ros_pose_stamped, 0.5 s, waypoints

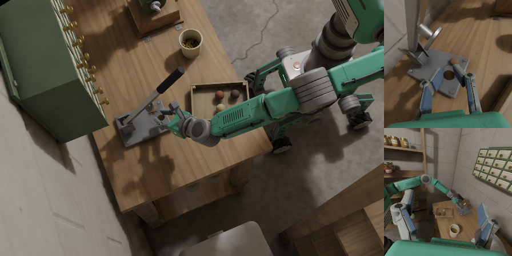R 425 -233 545, 29 95 -10, 95 -30 -10, 116. L 766 180 67, 52 -64 -56, -78 -63 0, 23. Camera 765 720 1425, -6 -33 -94, -96 29 -4
right_pose: {position: {x: 0.4245, y: -0.2325, z: 0.5450}, orientation: {x: -0.617, y: -0.411, z: -0.518, w: 0.427}}
right_gripper: {position: 0.1160}
left_pose: {position: {x: 0.7657, y: 0.1802, z: 0.0668}, orientation: {x: 0.797, y: -0.381, z: 0.423, w: 0.202}}
left_gripper: {position: 0.0232}

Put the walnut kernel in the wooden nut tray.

right_pose: {position: {x: 0.4249, y: -0.2330, z: 0.5449}, orientation: {x: -0.617, y: -0.411, z: -0.518, w: 0.427}}
left_pose: {position: {x: 0.6239, y: 0.1613, z: 0.0768}, orientation: {x: 0.918, y: -0.252, z: 0.295, w: 0.081}}
left_gripper: {position: 0.0217}
